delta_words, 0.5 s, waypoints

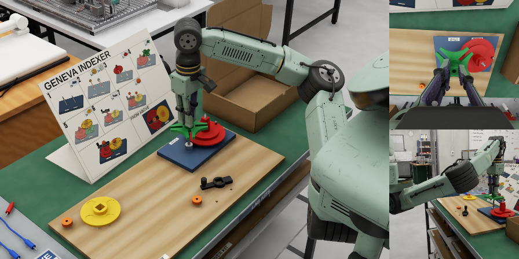R -16 786 1132, 0 100 0, 63 0 78, 17. Base. Camera 926, 0 59 81, 100 0 0

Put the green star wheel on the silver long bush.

R left 1 down 17 near 1 close 9
